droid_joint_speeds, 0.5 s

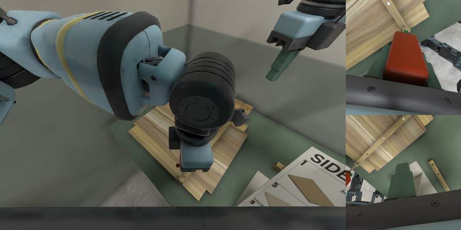R joints 143 48 -89 103 -68 106 -142, 462 -246 344, 1 0 -100, 34 -94 1, 0. L joints 133 7 -90 117 105 -84 20, 310 -37 210, 0 0 -100, -100 -1 0, 42. Torso joints 405. Base. Head 0 50. Camera 190 0 516, 64 0 -77, 0 -100 0

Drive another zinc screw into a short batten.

[0.00, 0.00, 0.00, 0.00, 0.00, 0.00, 0.00, 1.00, -0.01, 0.00, -0.01, 0.00, -0.01, 0.01, 0.01, 0.71, 0.000, 0.000, 0.000, 0.000, 0.00, 0.00]
